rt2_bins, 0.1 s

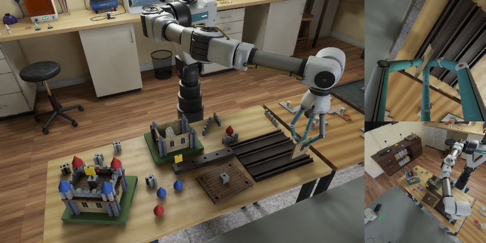R 719 11 106, 0 0 -100, -99 13 0, 4, tips 0 -12 199, 5 4 198, -4 4 199. Base. Camera 1082 -665 720, -69 38 -61, 51 86 -4

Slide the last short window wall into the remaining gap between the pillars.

0 120 121 141 129 128 141 255 128 128 128 128 128 128 128 128 128 128 128 128
